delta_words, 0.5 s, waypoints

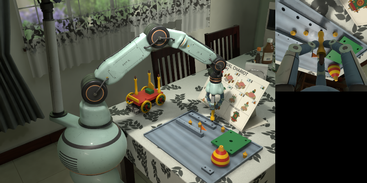R 356 814 1316, 0 100 0, 59 0 -80, 11, tips 0 -14 146, 12 7 146, -11 6 147. Base. Camera 961, -3 47 88, 100 6 0

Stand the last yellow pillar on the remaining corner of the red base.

R left 154 up 37 away 102 ccw 1 close 11t500505497i493496496m508496496
